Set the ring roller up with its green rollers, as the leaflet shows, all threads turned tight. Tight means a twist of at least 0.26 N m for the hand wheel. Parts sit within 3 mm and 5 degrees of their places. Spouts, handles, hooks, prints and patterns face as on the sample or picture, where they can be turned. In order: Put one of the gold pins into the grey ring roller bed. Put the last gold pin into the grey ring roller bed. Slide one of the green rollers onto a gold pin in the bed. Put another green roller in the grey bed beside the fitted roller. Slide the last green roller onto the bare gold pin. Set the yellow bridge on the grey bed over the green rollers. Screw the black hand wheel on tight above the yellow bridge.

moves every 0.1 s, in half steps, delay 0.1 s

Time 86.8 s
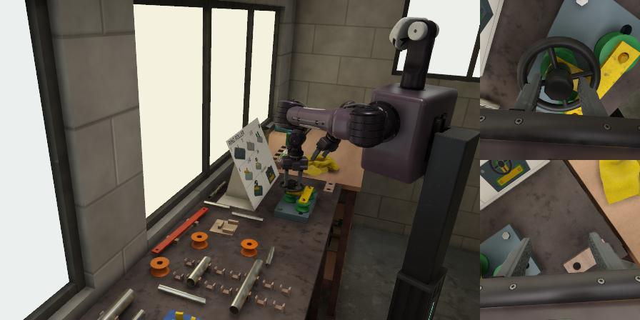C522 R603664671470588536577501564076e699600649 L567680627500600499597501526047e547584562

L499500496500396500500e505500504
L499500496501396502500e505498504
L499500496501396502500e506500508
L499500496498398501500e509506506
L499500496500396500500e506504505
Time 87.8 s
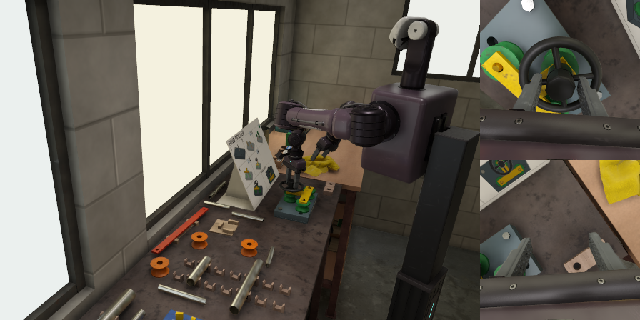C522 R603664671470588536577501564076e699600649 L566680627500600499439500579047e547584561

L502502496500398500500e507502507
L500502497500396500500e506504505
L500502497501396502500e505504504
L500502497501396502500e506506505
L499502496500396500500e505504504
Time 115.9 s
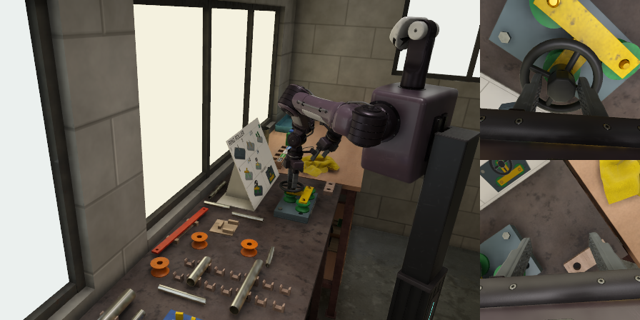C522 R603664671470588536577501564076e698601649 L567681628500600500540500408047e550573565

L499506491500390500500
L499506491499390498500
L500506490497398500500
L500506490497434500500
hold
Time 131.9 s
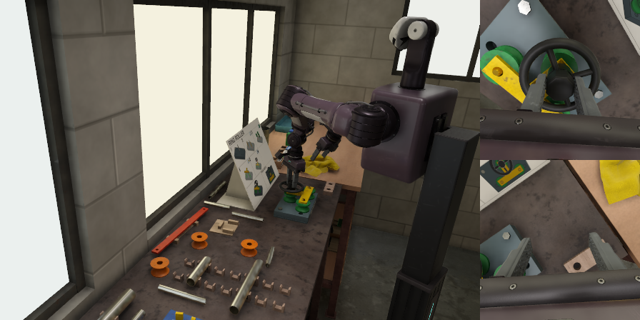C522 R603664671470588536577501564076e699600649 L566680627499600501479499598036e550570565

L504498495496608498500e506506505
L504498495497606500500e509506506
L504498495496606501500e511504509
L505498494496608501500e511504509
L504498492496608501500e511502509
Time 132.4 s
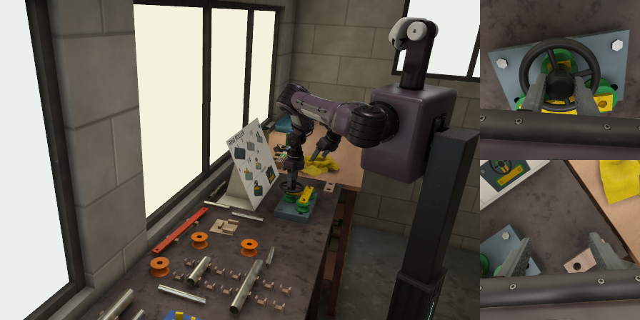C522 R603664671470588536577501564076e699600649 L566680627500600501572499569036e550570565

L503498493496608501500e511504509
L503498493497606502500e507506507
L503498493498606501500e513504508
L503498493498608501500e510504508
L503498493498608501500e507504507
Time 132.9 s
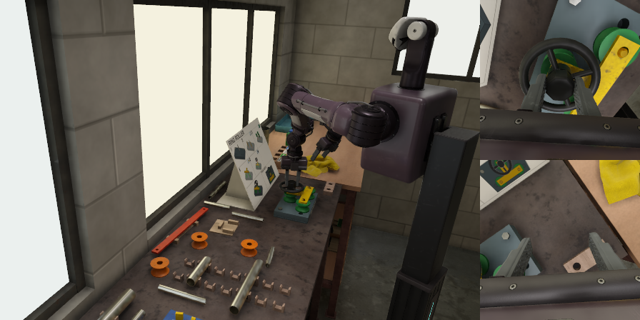C522 R603664671470588536577501564076e699600649 L566680627500600500597500475036e551570565

L503498493498606501500e506508505
L500498493498606501500e503506505
L500498493500606500500e504508502
L501498494500608500500e509500506
L501498494500608500500
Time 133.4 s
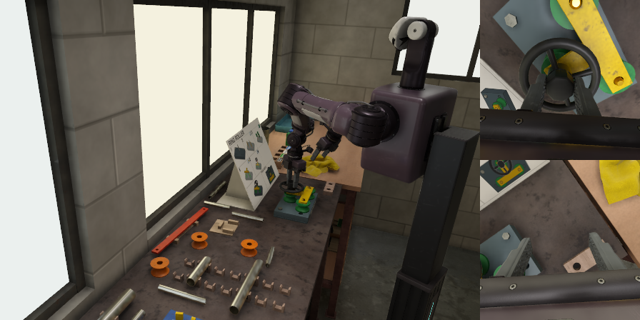C522 R603664671470588536577501564076e699601649 L567681627500600499530499404036e551570565

L501498494500606500500
L499498496500582500500
L499498496500540500500
hold
hold
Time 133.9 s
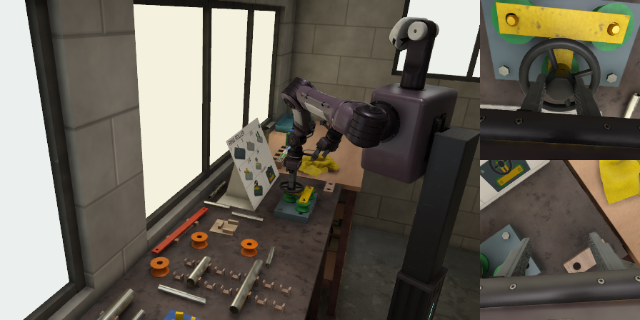C522 R603664671470588536577501564076e699600649 L567681627500600499462499407036e554565567

L499498496500500500512
hold
hold
hold
L500498497500492500500
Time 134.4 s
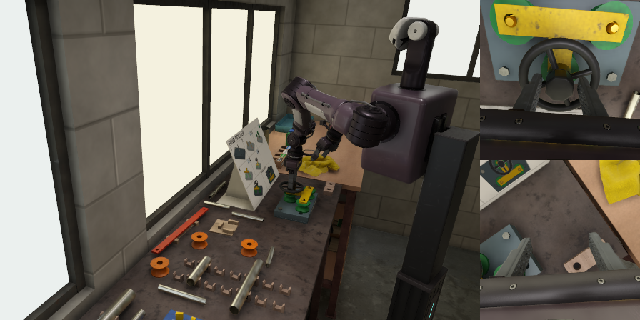C522 R603664671470588536577501564076e699600649 L567681627500600499462499407048e554565567

L500498497500456500500
L500498497501418502500
L499500496501400502500
L499498496500396500500
L499498496500396500500
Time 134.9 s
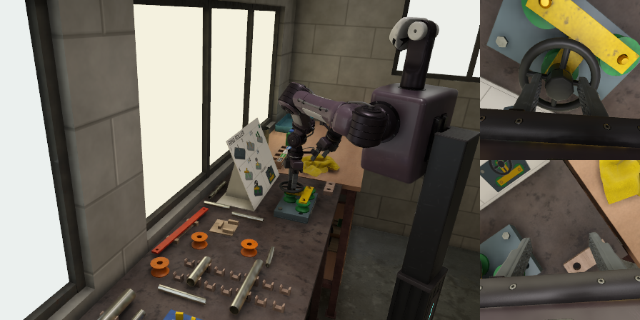C522 R603664671470588536577501564076e699600649 L567680627500600499532499405048e551571565

L500500497501396502500
L500500497501396502500
L501498494500398500500
L499498496500398500500
L500498497501396502500
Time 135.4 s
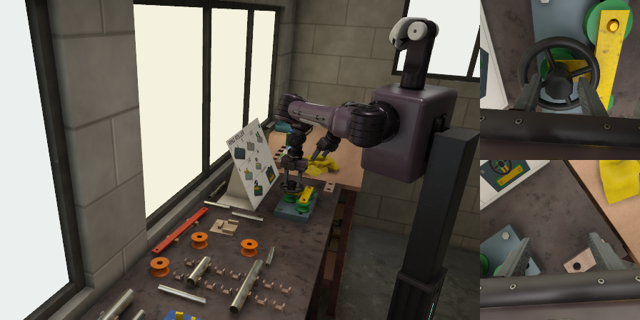C522 R603664671470588536577501564076e699600649 L567680627500600499597500474048e548580563

L500498497501396502500
L499498496500398500500e503516500
L501500494500398500500e505506504
L500498497501396502500e505502504
L500498497501396502500e505502504
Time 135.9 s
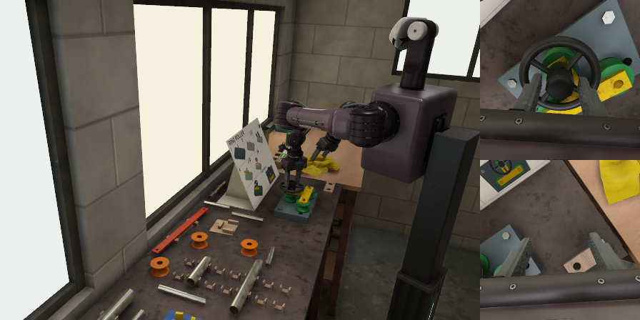C522 R603664671470588536577501564076e699600649 L567681627500600499575501566048e547583562

L499498496501398502500e504504502
L501498494500398500500e505502504
L502498496500396500500e506502501
L500498497501396502500e506500505
L500500497501396502500e506498505
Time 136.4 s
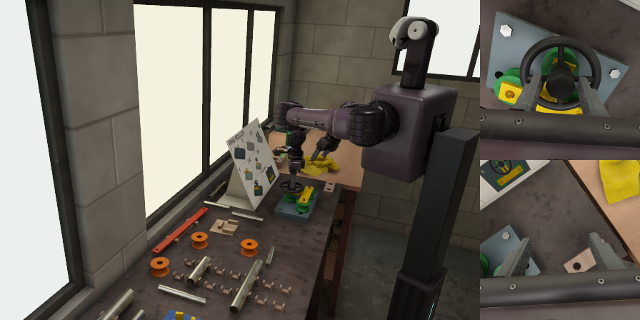C522 R603664671470588536577501564076e699600649 L567681627499600499487501599048e547584562

L500498497500396500500e506502505
L499498496500396500500e506502505
L499498496500396500500e505502504
L499498496501398502500e504504502
L501498494501396502500e504502502
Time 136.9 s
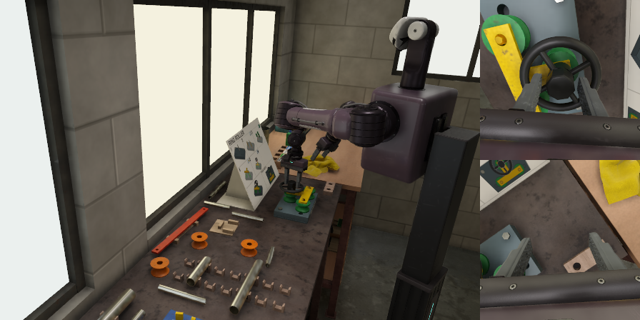C522 R603664671470588536577501564076e699600649 L566680627499600499411500545048e547584562

L502498496500396500500e504504499
L500500497500396500500e506504501
L500500497501404502500e506502505
L500498497501440502500
hold
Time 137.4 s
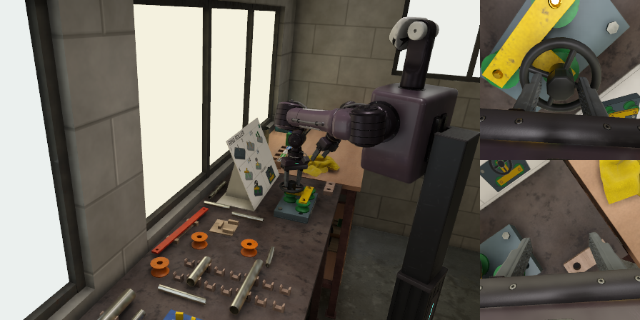C522 R603664671470588536577501564076e699600649 L567681627499600499407499463048e547584562

L499498496
hold
hold
hold
L499498496500500500483
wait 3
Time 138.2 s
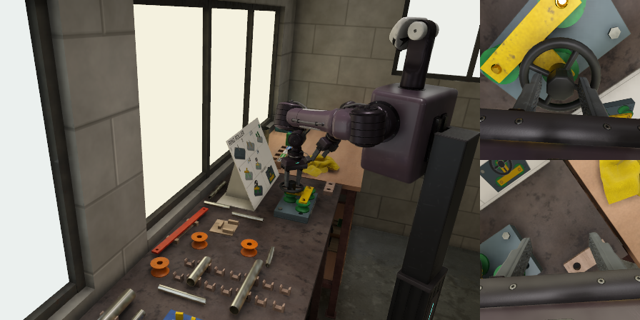C522 R603664671470588536577501564076e699600649 L566681627499600499408499462036e547584562

hold
hold
L502498496502522499495
L502498496502564499500
L502498496500594497500e508474511
L502498496499602498500
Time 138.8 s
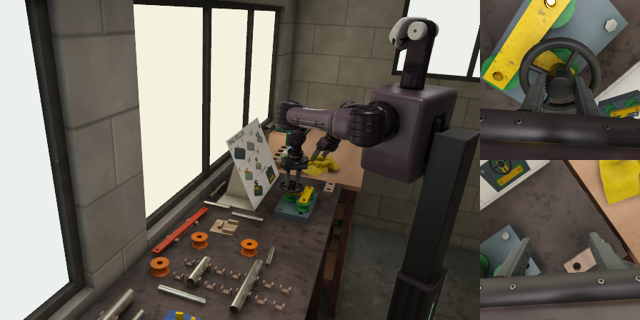C522 R603664671470588536577501564076e699600649 L566681627499600499400499493035e547581562

L502498496499602498500
L502498496499602498500
L502498496499602498500e515472514
L502498496499602498500
L502498496497604500500
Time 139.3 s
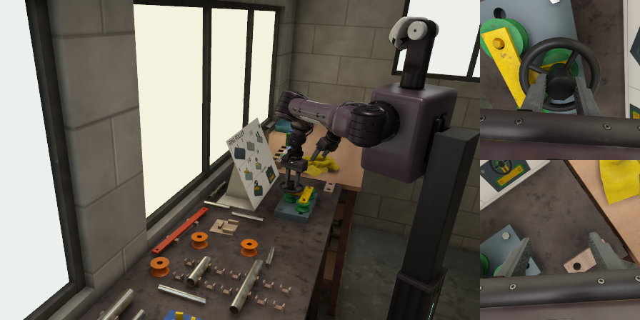C522 R603664671470588536577501564076e699599649 L566681627499600500438499578035e549573564

L504498495497602500500
L504498495497602500500e513496508
L504498495497602500500e508510504
L504498495497602500500e512510506
L504498495496604501500e511506509
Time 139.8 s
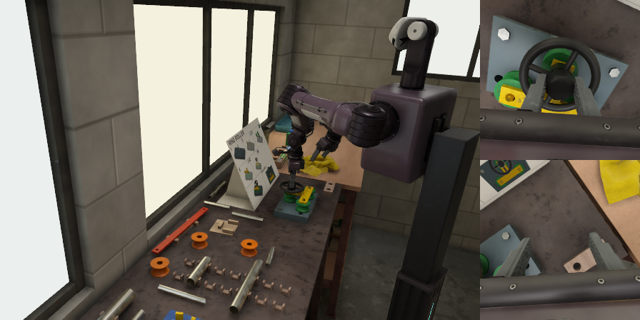C522 R602664671470588536577501564076e699600649 L566681627499600501530499595035e550570565

L504498495496604501500e511506509
L504498495496602501500e511506509
L503498493496602501500e511504509
L503498493497602502500e508502509
L503498493498602501500e510502508
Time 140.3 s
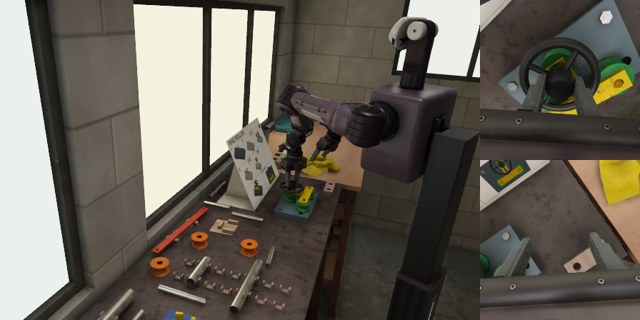C522 R603664671470588536577501564076e699600649 L566681627500600500596500529035e550570565

L503498493498604501500e507504507
L503498493498604501500e510504508
L503498493498602501500e507502507
L501498494500602503500e509506506
L501498494498602501500e505504507
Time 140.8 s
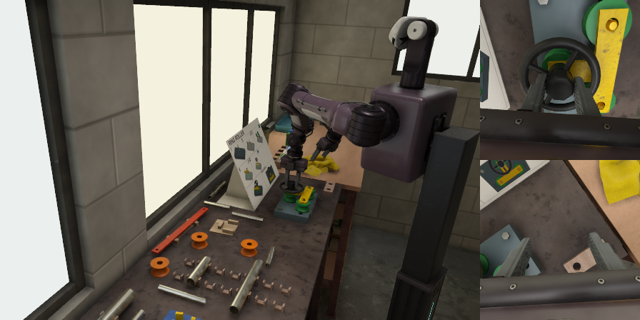C522 R603664671470588536577501564076e699600649 L567681627500600500577499437035e551570565

L501498494500596500500e505506504
L501498494500584500500e508506504
L501498494500576500500
L501498494500572500500
L501498494500572500500
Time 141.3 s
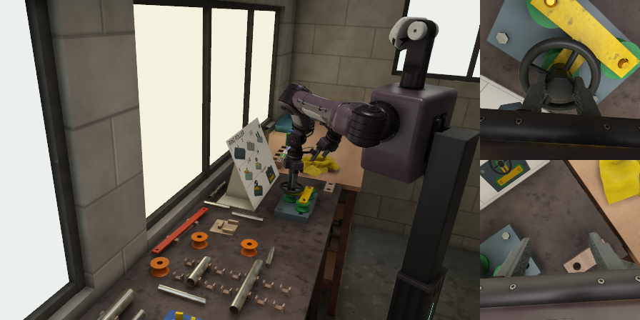C522 R603664671470588536577501564076e699600649 L567681627500600499505499400035e552568566

L501498494500574500500
L501498494500556500500
L501498494500526500500
hold
hold
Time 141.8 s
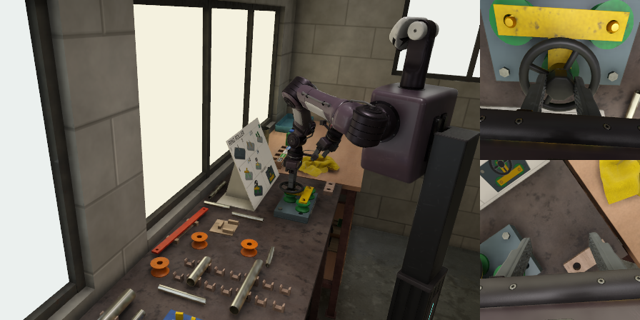C522 R603664671470588536577501564076e699600649 L567681627500600500460499408035e555565567

hold
L501498494500500500512
hold
L501498494500498500500
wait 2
L499498498
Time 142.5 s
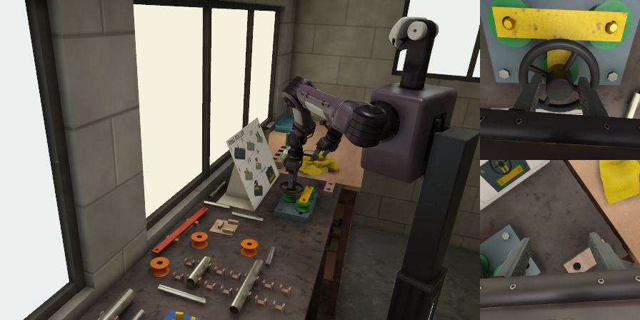C522 R603664671470588536577501564076e699600649 L567681627500600499460499408047e555565567

L497498500500476500500
L499498498500434500500
L500498497500406500500
L499500496501398502500
L499500496501396502500
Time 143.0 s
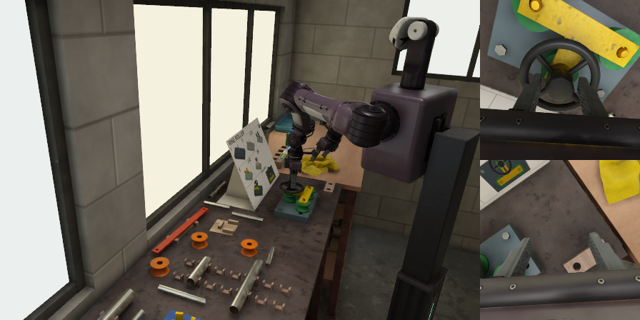C522 R603664671470588536577501564076e699600649 L567681627500600499520499402047e551570566

L501498494500396500500
L499498496500396500500
L500498497501398502500
L500498497501398502500
L500498497501396502500
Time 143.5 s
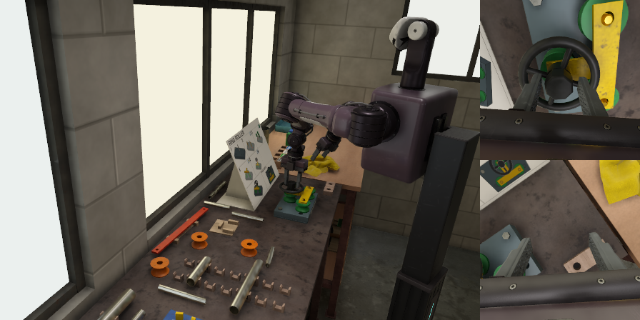C522 R603664671470588536577501564076e699600649 L567681627500600499593500462047e548578563

L499500496500396500500
L499500496500396500500
L499498496501396502500e503516500
L502498496501398502500
L500498497501398502500e506502505
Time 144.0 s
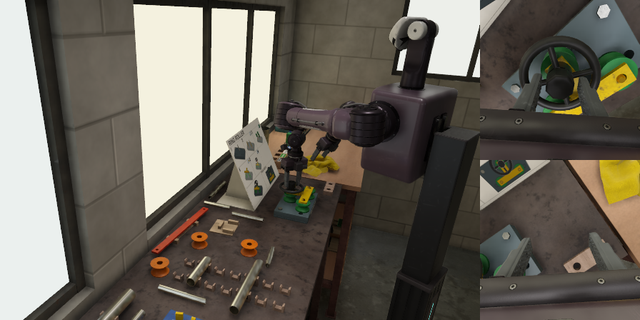C522 R603664671470588536577501564076e699600649 L567681627499600499583501556047e547585561

L499500496500396500500e506492505
L500498497500396500500e506498501
L502498496500396500500e506502505
L499498496501396502500e504502502
L499498496501396502500e503504500
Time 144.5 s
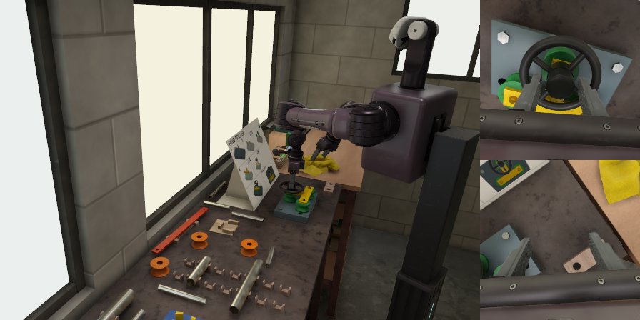C522 R603664671470588536577501564076e699600649 L567681627499600499499501600047e547584562

L499498496500420500500
L500498497500462500500
L500498497
hold
hold
L501498494500500500483
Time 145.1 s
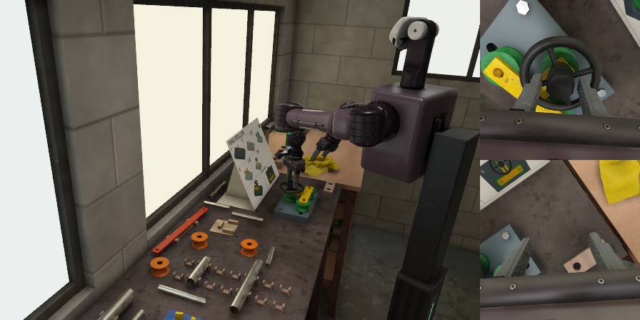C522 R603664671470588536577501564076e699600649 L567681627500600499464501593047e547585561

hold
hold
hold
hold
hold
L501498494500520500500
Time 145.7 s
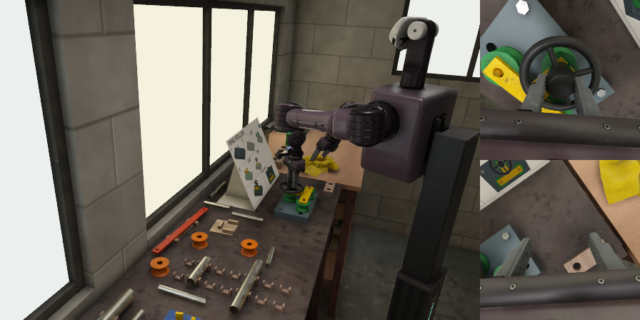C522 R603664671470588536577501564076e699600649 L567681627499600499463500593035e547585561

L501498494500554500500
L501498494500578500500
L501498494499586498500
L501500494499588498500e513474515
L501500494499586498500
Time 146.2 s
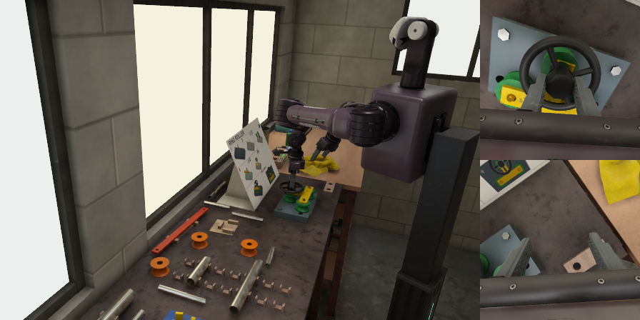C522 R603664671470588536577501564076e699600649 L567681627500600500530500595035e547580563

L499498496500582500500
L500498497500578500500
L500498497500574500500
L500498497500574500500
L500498497500558500500
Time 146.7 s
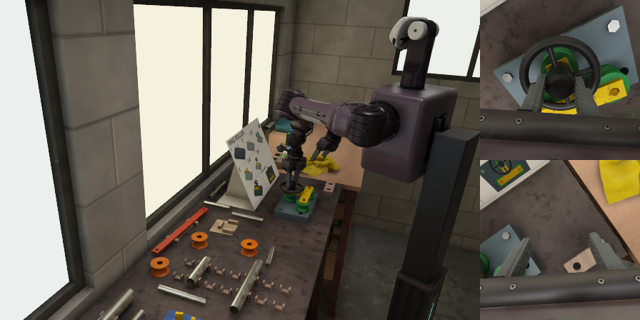C522 R603664671470588536577501564076e699600649 L566681627500600500586500550035e549574564

L502498496500526500500
L502498496500506500500
hold
hold
hold
L502498496500530500500
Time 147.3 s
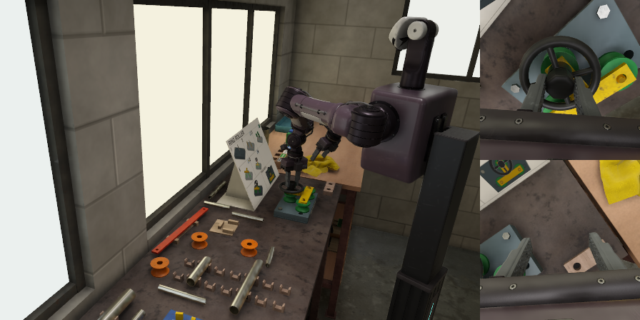C522 R603664671470588536577501564076e699600649 L566681627500600500592500539035e550573565

L502498496500562500500
L502498496500574500500e510492508
L502498496500576500500e511504505
L500498497500578500500
L502500499500580500500e506504505
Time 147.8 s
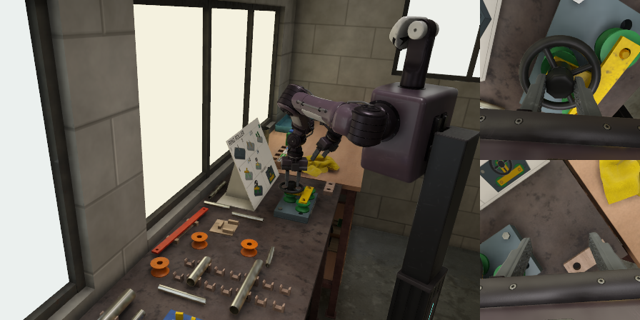C522 R603664671470588536577501564076e699600649 L566681627500600499599500487036e551570565

L502500496500582500500e504508502
L503500493499576498500e501510502
L500500490499550498500
hold
L501500494500510500500
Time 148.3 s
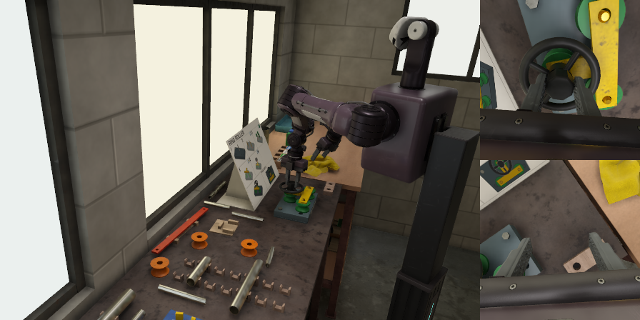C522 R603664671470588536577501564076e699600649 L566681627500600500578500437036e551571565

hold
hold
L501500494500506500528
hold
hold
hold
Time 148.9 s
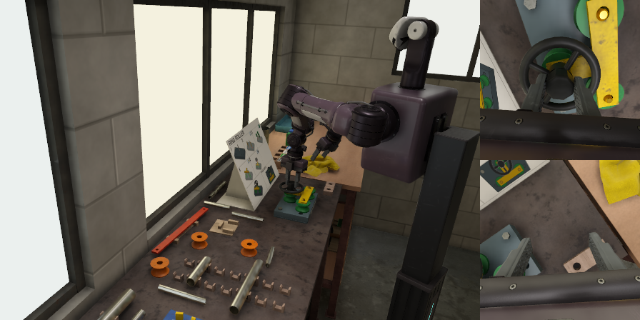C522 R603664671470588536577501564076e699600649 L567681627500600500577500436040e551571565

hold
hold
L500496497
L500484497
L499468496
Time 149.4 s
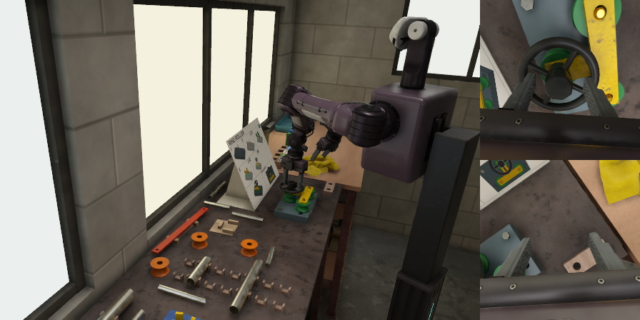C522 R603664671470588536577501564076e699600649 L567680627500600499576500435063e551570565

L498452494
L502442489
L507436471
L510434452
L513446438
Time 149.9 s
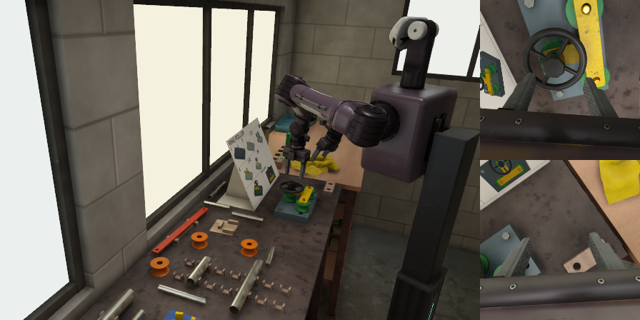C522 R603664671470588536577501564076e699600649 L568665622499600500576500435063e545560559

L515462434
L511476446
L508486463
L505492482
L503498493
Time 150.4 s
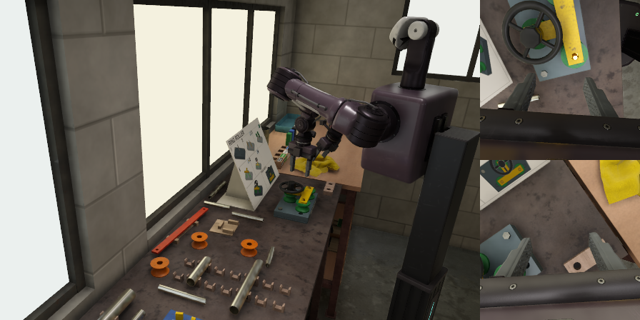C522 R603664671470588536577501564076e699600649 L571658610500600500576500435063e540555552

hold
L499500496
hold
hold
L499498496
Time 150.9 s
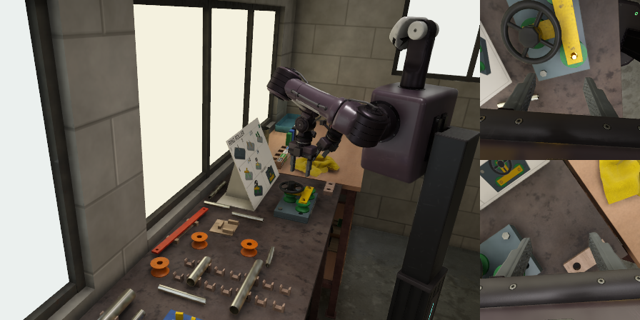C522 R603664671470588536577501564076e699600649 L571658610500600500576500435063e540555552

L499498496
hold
hold
hold
hold
